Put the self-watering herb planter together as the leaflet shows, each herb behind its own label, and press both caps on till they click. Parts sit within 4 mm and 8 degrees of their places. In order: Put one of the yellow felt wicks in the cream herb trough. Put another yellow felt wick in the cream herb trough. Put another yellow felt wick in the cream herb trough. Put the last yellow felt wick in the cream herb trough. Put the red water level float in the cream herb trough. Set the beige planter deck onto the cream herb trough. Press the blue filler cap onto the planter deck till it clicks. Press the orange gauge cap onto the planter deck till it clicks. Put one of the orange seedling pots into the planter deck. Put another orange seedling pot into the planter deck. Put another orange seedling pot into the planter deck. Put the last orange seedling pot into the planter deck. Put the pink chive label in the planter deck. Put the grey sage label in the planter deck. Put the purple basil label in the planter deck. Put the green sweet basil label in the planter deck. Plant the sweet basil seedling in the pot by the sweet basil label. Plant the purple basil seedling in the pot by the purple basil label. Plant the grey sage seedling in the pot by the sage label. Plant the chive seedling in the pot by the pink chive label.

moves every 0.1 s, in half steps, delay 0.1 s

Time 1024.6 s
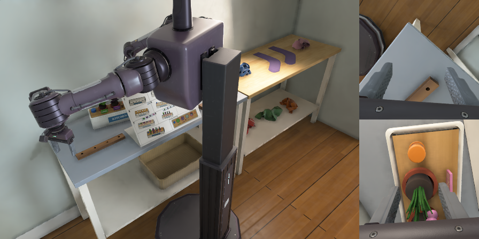C536 R429720610502600500540499408054e494614614 L367710476500600500404500528075e404613418

R523404509
R548412519500500500500e550448523
R580446535e572454527
R607482547499500502500e598478528
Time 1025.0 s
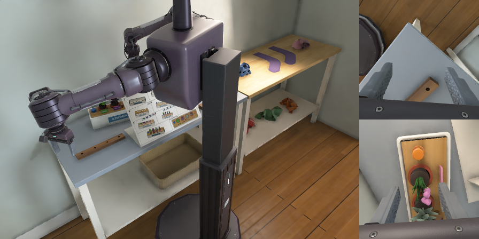C536 R434699612501600500540500408054e502602618 L367710476500600500404500528075e404613418

R618500552e609494524
R619502553
R618500552500500500500
R616500548
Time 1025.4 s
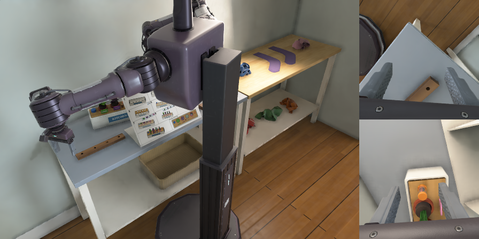C536 R458697623500600500540500408054e527599623 L367710476500600500404500528075e404613418

R605500543
R588500536500500500500
R565498527
R543498519
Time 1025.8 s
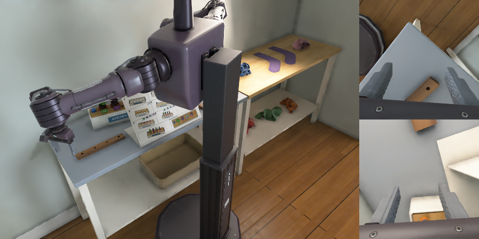C536 R481697633500600500540500408054e549602621 L367710476500600500404500528075e404613418

R520500510
R506500502
hold
hold
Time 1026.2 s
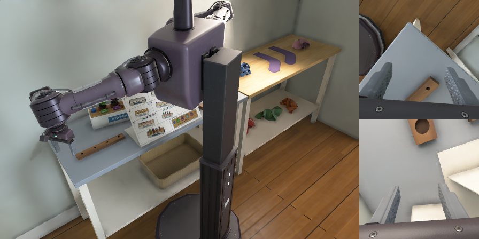C536 R487697636500600499540500408054e554603619 L367710476500600500404500528075e404613418

hold
hold
R502498497
hold
hold
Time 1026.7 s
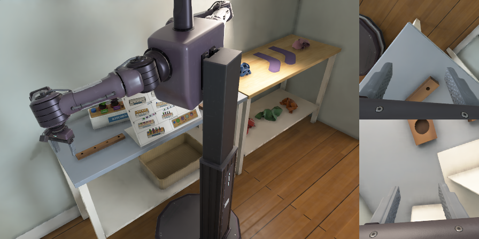C536 R487697635500600500540500408054e554603619 L367710476500600500404500528075e404613418

R501498498
hold
hold
hold
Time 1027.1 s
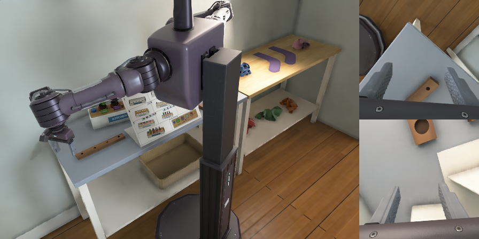C536 R487697635500600500540500408054e554603619 L367710476500600500404500528075e404613418

hold
hold
hold
hold
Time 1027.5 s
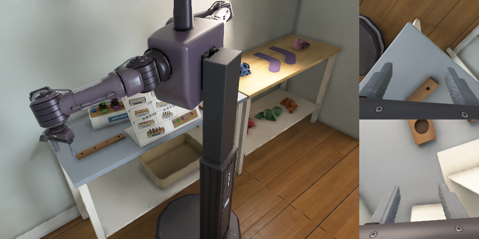C536 R487697635500600500540500408054e554603619 L367710476500600500404500528075e404613418

done
